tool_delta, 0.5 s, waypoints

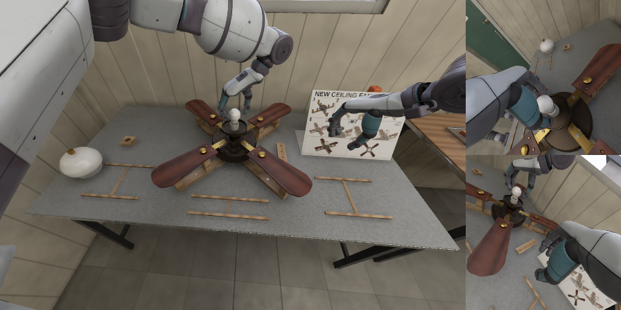R 340 345 379, 0 100 1, -38 -1 93, 43, tips 21 26 153, 34 90 154, 9 90 155. L 12 379 564, 0 100 0, 93 0 36, 54, tips 22 -21 154, 34 -95 155, 9 -95 154. Base. Camera 620, 0 75 67, 100 0 0

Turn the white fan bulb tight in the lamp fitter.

R500501500500500500501t500499500i500500500m500500500 L501499501500500500487t500492500i500508500m500508500 B500500500
